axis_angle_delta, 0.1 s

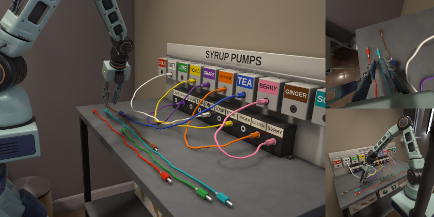R 415 247 934, -1 50 -87, 100 1 0, 27. Base. Camera 47 -869 1221, 47 84 -27, 88 -48 2

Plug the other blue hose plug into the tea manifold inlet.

position: 1.3 0.2 -1.5; rotation: 0.00 0.00 1.00 1.0; gripper: 2.1
base: 0.0 0.0 0.0
